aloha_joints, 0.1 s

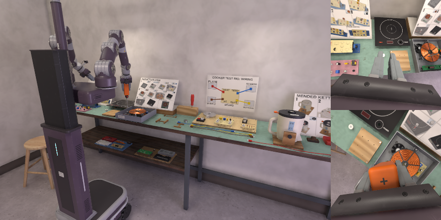R joints -21 44 1 102 34 15 124, 515 22 253, 26 26 -93, 72 -70 1, 46. L joints 39 -5 55 99 -87 -33 -133, 449 344 331, 70 -15 -70, -20 -98 1, 16. Torso joints 797. Base. Camera -830 -1042 575, 85 43 -29, 45 -89 -1
[0.676, -0.095, 0.968, 1.729, -1.519, -0.582, -2.326, 0.17, -0.367, 0.771, 0.024, 1.775, 0.589, 0.267, 2.159, 0.49, 0.797, 0.000, 0.000, 0.000]

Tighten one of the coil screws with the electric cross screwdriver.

[0.676, -0.095, 0.969, 1.729, -1.519, -0.583, -2.326, 0.17, -0.367, 0.785, 0.062, 1.764, 0.683, 0.234, 2.061, 0.39, 0.797, 0.000, 0.000, 0.000]
